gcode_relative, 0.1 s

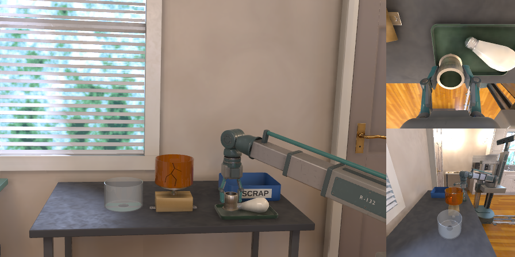R 496 -532 67, 0 0 -100, -100 -4 0, 52. Base. Camera 873 1011 561, -14 -98 -15, -99 14 3

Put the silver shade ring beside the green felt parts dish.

G91 G1 X0.0 Y0.0 Z-4.7 A0.0 B0.0 C0.0 S42.7
